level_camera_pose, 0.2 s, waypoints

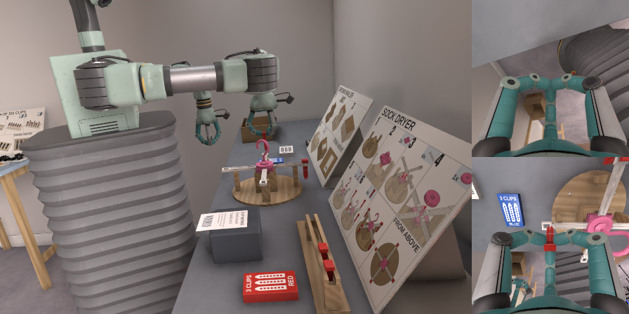R 73 274 1056, -1 100 1, -59 0 -81, 17, tips 0 -15 132, 12 7 132, -18 10 132. L -142 323 1196, 0 100 0, 13 0 -99, 0, tips 0 8 133, 7 -4 133, -7 -3 133. Base. Camera 431, -4 31 95, 99 12 0
R518569514499600501441500419017t500500500i500500500m500500500 L464581549500600500513500401000t500500500i500500500m500500500 B500500500

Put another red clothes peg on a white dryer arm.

R517571517499600501441501419002t500503499i497498498m503499498 Lt500497498i495503497m505502497
